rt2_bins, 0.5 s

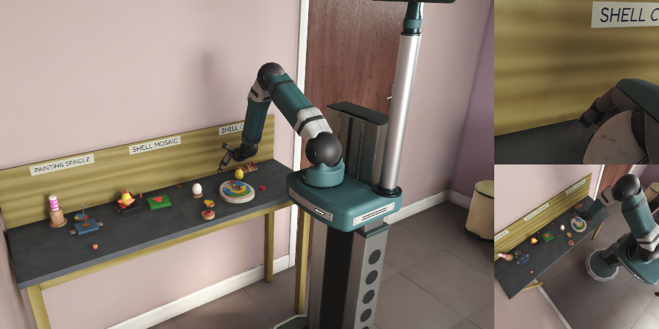R 105 -615 113, 48 -42 -77, -62 -79 4, 28, tips 15 17 125, 15 77 126, 6 43 74. Base. Camera 934 919 924, -49 -77 -42, -84 54 0

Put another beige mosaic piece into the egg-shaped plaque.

0 156 115 153 129 125 137 183 128 128 128 128 128 128 128 128 128 128 128 128
